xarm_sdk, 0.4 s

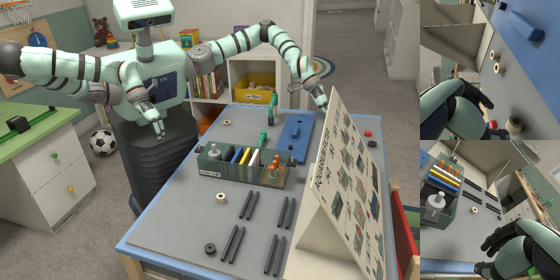R 460 -132 920, 0 0 -100, 100 0 0, 17, tips 12 24 105, 20 54 105, 5 55 106. L 621 459 828, 31 45 -83, -83 56 0, 23, tips 13 -14 104, 13 -64 105, 5 -37 62. Base. Camera 1226 -375 1364, -75 41 -52, 54 84 -11
right.set_servo_cartesian([459.8, -131.7, 920.1, 179.8, -0.1, 90.2])
right.set_gripper_position(181)
right.move_thumb(12.4, 24.4, 104.7)
right.move_index(19.6, 53.8, 105.3)
right.move_middle(5.1, 54.5, 105.7)
left.set_servo_cartesian([620.9, 459.2, 828.1, -179.7, 33.5, -124.0])
left.set_gripper_position(245)
left.move_thumb(12.5, -14.3, 104.0)
left.move_index(12.9, -63.6, 105.3)
left.move_middle(5.0, -36.6, 62.4)
base.move(0.0, 0.0, 0.0)

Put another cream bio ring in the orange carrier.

right.set_servo_cartesian([460.1, -131.8, 919.9, 179.9, -0.2, 90.2])
right.set_gripper_position(183)
right.move_thumb(12.5, 25.0, 104.7)
right.move_middle(5.1, 53.8, 105.7)
left.set_servo_cartesian([619.8, 457.8, 826.3, -180.0, 35.2, -128.7])
left.set_gripper_position(247)
left.move_thumb(12.6, -14.1, 104.0)
left.move_index(12.5, -63.2, 105.2)
left.move_middle(4.7, -36.7, 62.1)
base.move(-0.1, 0.2, 0.0)
